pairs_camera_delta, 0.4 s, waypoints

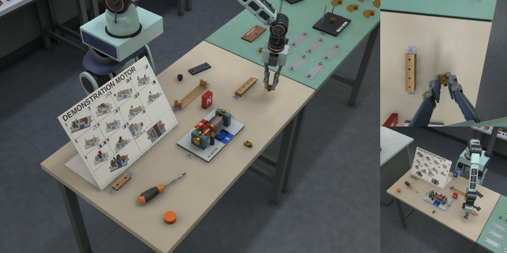R 329 -174 1916, 1 71 71, 95 21 -22, 17. Base. Camera 1301, 0 -71 -71

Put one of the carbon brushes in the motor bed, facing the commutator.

position x=-74 y=+47 z=-74 rotation rx=+0.1 ry=+23.5 rz=+24.3 grip=-17 | base forward=+0 left=+1 turn_left=+0.0
